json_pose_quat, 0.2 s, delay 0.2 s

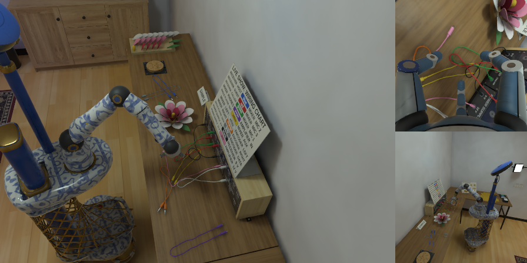R 523 -151 134, 29 49 -82, 95 -7 29, 81, tips 0 -48 147, 42 24 147, -42 24 147. Base. Camera 49 -1073 1430, 38 56 -74, 86 -51 5
{"arm": {"position": [0.523, -0.151, 0.134], "rotation": [0.073, -0.673, -0.677, -0.289], "gripper": 0.081, "thumb": [0.000, -0.048, 0.147], "index": [0.042, 0.024, 0.147], "middle": [-0.042, 0.024, 0.147]}, "base": [0.000, 0.000, 0.000]}

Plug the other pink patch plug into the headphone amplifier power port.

{"arm": {"position": [0.505, -0.117, 0.095], "rotation": [0.115, -0.573, -0.763, -0.276], "gripper": 0.080, "thumb": [0.000, -0.049, 0.146], "middle": [-0.042, 0.025, 0.146]}}
